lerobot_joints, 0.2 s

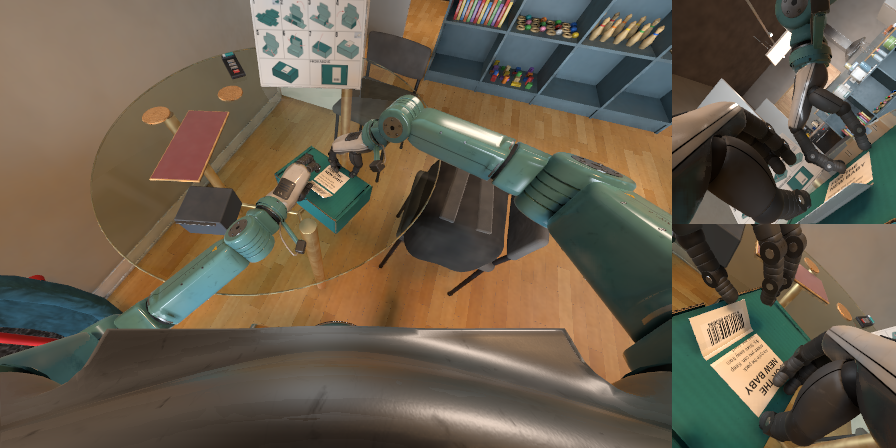R joints 72 23 -76 79 69 -51 -7, 565 -25 88, 1 1 -100, 52 85 2, 30, tips 14 26 124, 21 70 125, 4 72 126. L joints 16 28 -44 116 -36 -29 56, 507 60 131, 71 -27 -65, -57 33 -75, 29, tips 15 -23 124, 21 -67 125, 4 -67 125. Torso joints 278. Base. Head 0 62. Camera 143 1 564, 47 0 -88, 0 -100 0
{"right_j1.pos": 71.6, "right_j2.pos": 22.7, "right_j3.pos": -75.6, "right_j4.pos": 78.6, "right_j5.pos": 69.4, "right_j6.pos": -50.5, "right_j7.pos": -6.9, "right_grip.pos": 31, "right_thumb_x.pos": 14.0, "right_thumb_y.pos": 26.1, "right_thumb_z.pos": 124.0, "right_index_x.pos": 21.2, "right_index_y.pos": 69.7, "right_index_z.pos": 125.3, "right_middle_x.pos": 4.4, "right_middle_y.pos": 71.8, "right_middle_z.pos": 125.7, "left_j1.pos": 15.8, "left_j2.pos": 28.2, "left_j3.pos": -43.6, "left_j4.pos": 116.3, "left_j5.pos": -36.1, "left_j6.pos": -29.1, "left_j7.pos": 55.9, "left_grip.pos": 30, "left_thumb_x.pos": 14.7, "left_thumb_y.pos": -23.0, "left_thumb_z.pos": 124.3, "left_index_x.pos": 21.1, "left_index_y.pos": -66.8, "left_index_z.pos": 125.5, "left_middle_x.pos": 4.5, "left_middle_y.pos": -66.7, "left_middle_z.pos": 124.9, "t1.pos": 278.2, "forward.pos": 0.0, "left.pos": 0.0, "turn_left.pos": 0.0, "pan.pos": 0.0, "tilt.pos": 61.9}

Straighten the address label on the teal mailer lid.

{"right_j1.pos": 71.2, "right_j2.pos": 22.6, "right_j3.pos": -75.9, "right_j4.pos": 77.5, "right_j5.pos": 69.5, "right_j6.pos": -50.4, "right_j7.pos": -7.7, "right_grip.pos": 35, "right_thumb_x.pos": 12.0, "right_thumb_y.pos": 22.1, "right_thumb_z.pos": 125.0, "right_index_x.pos": 21.0, "right_index_y.pos": 68.7, "right_index_z.pos": 125.4, "right_middle_x.pos": 4.0, "right_middle_y.pos": 70.6, "right_middle_z.pos": 126.3, "left_j1.pos": 16.4, "left_j2.pos": 28.6, "left_j3.pos": -43.8, "left_j4.pos": 116.5, "left_j5.pos": -35.3, "left_j6.pos": -29.6, "left_j7.pos": 55.6, "left_grip.pos": 27, "left_thumb_x.pos": 14.7, "left_thumb_y.pos": -27.0, "left_thumb_z.pos": 124.3, "left_index_x.pos": 21.0, "left_index_y.pos": -67.2, "left_index_z.pos": 125.4, "left_middle_x.pos": 4.5, "left_middle_y.pos": -66.9, "left_middle_z.pos": 124.9, "t1.pos": 277.7, "forward.pos": 0.1, "left.pos": 0.0, "turn_left.pos": 0.0, "pan.pos": 0.0, "tilt.pos": 61.8}
